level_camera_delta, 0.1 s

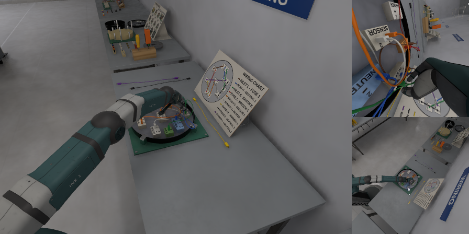R 50 677 881, 61 78 13, -22 1 97, 9, tips 15 30 124, 15 65 125, 6 43 74. Base. Camera 766, 0 65 76, 100 0 0

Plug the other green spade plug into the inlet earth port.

R500500500500500500496t500505500i500497500m500500500 B500500500
